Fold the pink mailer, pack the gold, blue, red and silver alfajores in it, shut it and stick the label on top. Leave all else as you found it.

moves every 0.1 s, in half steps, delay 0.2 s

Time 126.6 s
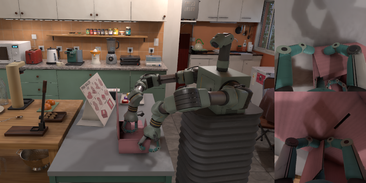C519 R490676569483598496515499401000t500491629i505504630m494504630e520612638 L515671513471596497423475441020t500518628i518487630m487495625e551579458

Lm516504491
L495502505i481512485m516504490
hold
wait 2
Rt500510494i488492489m514492489 Lm517503490
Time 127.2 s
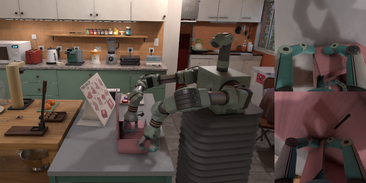C519 R489676569483598496515499401000t500491629i505504630m494504630e520612638 L515671512472596496423475441018t500516630i517488631m487495627e551579458

Rt500502499i497498498m504498498
Rt500499500i501501500m499500500
Rt500498500i503501500m498501500
Rt500497500i504502501m498502501
Rt500495501i508504502m495504501 Lt500492495i480512484m517502489
R505524505502500500500t500490504i514506504m493505502
Rt500488505i517507506m493505502
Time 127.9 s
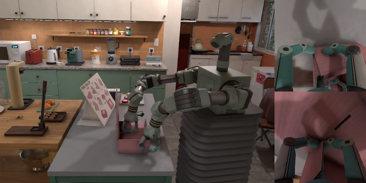C519 R490677569483599497515499401002t500489628i504505628m491504629e520612638 L515671512472596496423475441018t500516630i517488631m487495627e551579458

Rt500486507i520508509m493505504
Rt500486507i521508510m494504504 Lt500493495i480511484m517503489
Rt500487507i521508510m495503503
Rt500488507i520508510m496503503 Lm518502489
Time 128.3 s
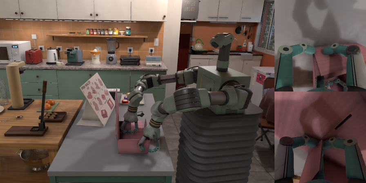C519 R489677569483598496515499401014t500483628i508506626m485508631e520612638 L515672512472596496423475441018t500516630i517488631m487494627e551579458

R509526506t500492507
Rt500500503i507503505m502499499
R509514506502504498500t500504501i500500503m506497497 Li479511483m518503488
R511474506501512496500t500507499i496498500m510494494
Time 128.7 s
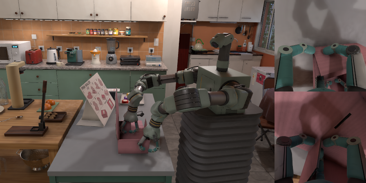C519 R489677569483598497515499401023t500478630i514508628m482511633e520612638 L515672512472596497423475441018t500516630i517488631m488494627e551579458

R511428504501516494500t500507498i495496499m509494494 Lt500493496
R506388501502508492500t500505499i497497499m505497497 Lt500494496
R506374491504486489500t500496503i507503505m493504505 Li486506490m517505487
R508384463507454485500t500494504 Li488504492m517506487
